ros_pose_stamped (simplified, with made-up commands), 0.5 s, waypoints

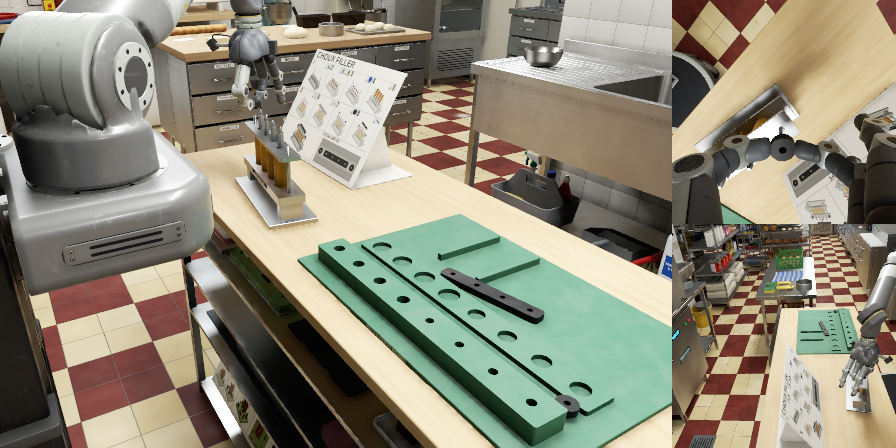R 499 608 1034, 2 2 -100, 73 68 3, 23, tips 0 -26 158, 30 94 177, 0 21 160, -30 94 176. Base. Camera -19 -650 1375, 46 78 -44, 86 -51 0
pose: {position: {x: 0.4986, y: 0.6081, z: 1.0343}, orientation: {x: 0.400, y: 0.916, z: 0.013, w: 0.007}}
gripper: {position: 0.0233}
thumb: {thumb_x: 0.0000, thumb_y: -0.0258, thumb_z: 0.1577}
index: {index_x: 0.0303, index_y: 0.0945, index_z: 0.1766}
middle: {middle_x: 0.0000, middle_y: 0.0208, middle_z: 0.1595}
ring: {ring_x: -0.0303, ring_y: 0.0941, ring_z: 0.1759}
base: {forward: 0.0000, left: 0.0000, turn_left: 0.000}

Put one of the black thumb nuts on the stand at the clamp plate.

pose: {position: {x: 0.4982, y: 0.6085, z: 1.0254}, orientation: {x: 0.400, y: 0.916, z: 0.013, w: 0.007}}
gripper: {position: 0.0086}
thumb: {thumb_x: 0.0000, thumb_y: -0.0187, thumb_z: 0.1551}
index: {index_x: 0.0303, index_y: 0.0944, index_z: 0.1767}
middle: {middle_x: 0.0000, middle_y: 0.0104, middle_z: 0.1549}
ring: {ring_x: -0.0303, ring_y: 0.0941, ring_z: 0.1758}
